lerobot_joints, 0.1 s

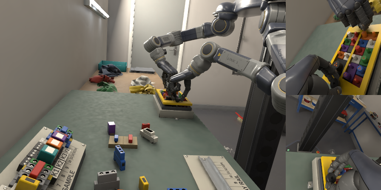R joints 41 73 -99 89 110 -86 -98, 357 -120 939, 0 -1 -100, -82 58 -1, 17, tips 15 30 124, 24 62 125, 6 62 124, -10 40 60, -21 40 55. L joints 67 46 -110 127 27 -69 28, 356 81 939, 0 0 -100, -81 58 0, 16, tips 17 -30 124, 24 -60 125, 6 -63 124, -10 -41 58, -21 -40 53. Torso joints 649. Base. Camera 589 899 1179, -9 -96 -28, -99 7 8
{"right_j1.pos": 41.0, "right_j2.pos": 73.5, "right_j3.pos": -98.9, "right_j4.pos": 89.5, "right_j5.pos": 110.0, "right_j6.pos": -85.7, "right_j7.pos": -97.8, "right_grip.pos": 18, "right_thumb_x.pos": 15.5, "right_thumb_y.pos": 30.3, "right_thumb_z.pos": 123.8, "right_index_x.pos": 24.0, "right_index_y.pos": 62.0, "right_index_z.pos": 124.7, "right_middle_x.pos": 5.8, "right_middle_y.pos": 62.3, "right_middle_z.pos": 123.8, "right_ring_x.pos": -9.6, "right_ring_y.pos": 39.9, "right_ring_z.pos": 60.2, "right_little_x.pos": -21.1, "right_little_y.pos": 39.5, "right_little_z.pos": 54.6, "left_j1.pos": 67.1, "left_j2.pos": 46.4, "left_j3.pos": -109.7, "left_j4.pos": 126.9, "left_j5.pos": 27.4, "left_j6.pos": -69.5, "left_j7.pos": 28.1, "left_grip.pos": 17, "left_thumb_x.pos": 16.5, "left_thumb_y.pos": -30.1, "left_thumb_z.pos": 123.6, "left_index_x.pos": 24.2, "left_index_y.pos": -59.6, "left_index_z.pos": 124.5, "left_middle_x.pos": 5.7, "left_middle_y.pos": -62.7, "left_middle_z.pos": 123.8, "left_ring_x.pos": -9.6, "left_ring_y.pos": -40.8, "left_ring_z.pos": 58.3, "left_little_x.pos": -21.3, "left_little_y.pos": -40.4, "left_little_z.pos": 52.9, "t1.pos": 649.0, "forward.pos": 0.0, "left.pos": 0.0, "turn_left.pos": 0.0}

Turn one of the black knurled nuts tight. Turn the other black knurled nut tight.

{"right_j1.pos": 52.3, "right_j2.pos": 72.0, "right_j3.pos": -101.0, "right_j4.pos": 98.3, "right_j5.pos": 106.9, "right_j6.pos": -71.5, "right_j7.pos": -77.9, "right_grip.pos": 3, "right_thumb_x.pos": 16.5, "right_thumb_y.pos": 43.3, "right_thumb_z.pos": 119.8, "right_index_x.pos": 23.1, "right_index_y.pos": 57.0, "right_index_z.pos": 122.7, "right_middle_x.pos": 5.8, "right_middle_y.pos": 59.3, "right_middle_z.pos": 122.8, "right_ring_x.pos": -9.7, "right_ring_y.pos": 40.1, "right_ring_z.pos": 58.7, "right_little_x.pos": -21.1, "right_little_y.pos": 40.5, "right_little_z.pos": 52.5, "left_j1.pos": 64.1, "left_j2.pos": 59.6, "left_j3.pos": -106.3, "left_j4.pos": 119.6, "left_j5.pos": 57.6, "left_j6.pos": -55.8, "left_j7.pos": -2.7, "left_grip.pos": 2, "left_thumb_x.pos": 16.5, "left_thumb_y.pos": -40.1, "left_thumb_z.pos": 121.6, "left_index_x.pos": 22.2, "left_index_y.pos": -56.6, "left_index_z.pos": 123.5, "left_middle_x.pos": 5.7, "left_middle_y.pos": -60.7, "left_middle_z.pos": 123.8, "left_ring_x.pos": -9.6, "left_ring_y.pos": -41.5, "left_ring_z.pos": 57.0, "left_little_x.pos": -21.1, "left_little_y.pos": -41.1, "left_little_z.pos": 52.3, "t1.pos": 648.7, "forward.pos": 0.1, "left.pos": 0.0, "turn_left.pos": 0.0}
